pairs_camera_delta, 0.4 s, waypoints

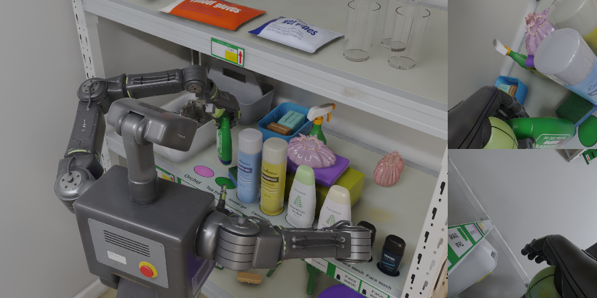R -50 132 1526, -9 -76 64, -97 22 12, 90, tips 15 -6 125, 21 99 126, 4 99 126, -12 100 122, -27 99 105. L 3 -78 1567, -9 66 75, -95 17 -27, 23, tips 15 -27 124, 21 -66 125, 4 -66 125, -12 -62 122, -27 -62 109. Base. Camera 1065, -1 -81 -58

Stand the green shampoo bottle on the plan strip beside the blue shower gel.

R: position x=+1 y=+0 z=-1 rotation rx=+0.0 ry=+0.0 rz=+0.0 thumb thumb_x=+0 thumb_y=+0 thumb_z=+0 index index_x=+0 index_y=+0 index_z=+0 middle middle_x=+0 middle_y=+0 middle_z=+0 ring ring_x=+0 ring_y=+0 ring_z=+0 little little_x=+0 little_y=+0 little_z=+0 | L: position x=-10 y=+31 z=-9 rotation rx=+0.3 ry=-20.1 rz=-13.3 grip=-14 thumb thumb_x=+0 thumb_y=-32 thumb_z=-13 index index_x=+0 index_y=+20 index_z=-7 middle middle_x=+1 middle_y=+10 middle_z=-4 ring ring_x=+0 ring_y=+5 ring_z=-2 little little_x=+0 little_y=+0 little_z=+0 | base forward=+1 left=+0 turn_left=+0.0
